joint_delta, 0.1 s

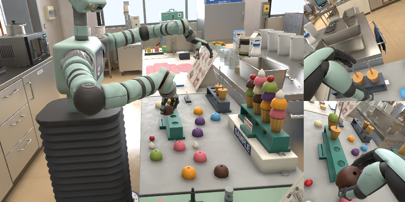R joints 33 81 -31 121 118 -61 16, 390 -228 984, -24 23 -94, 71 70 -1, 45, tips 12 7 104, 17 64 106, 3 65 105. L joints 88 56 -64 88 88 -81 105, 633 152 1116, 11 -35 -93, -94 -34 1, 68, tips 13 1 105, 18 -79 106, 4 -79 105. Torso joints 274. Base. Camera 317 -1215 1398, 1 94 -35, 100 -3 -6

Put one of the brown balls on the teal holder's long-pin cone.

R609440448509450465624485t500515498i500491499m500494499 L506448497357479518445501t500501500i500500500m500500500 B500500500
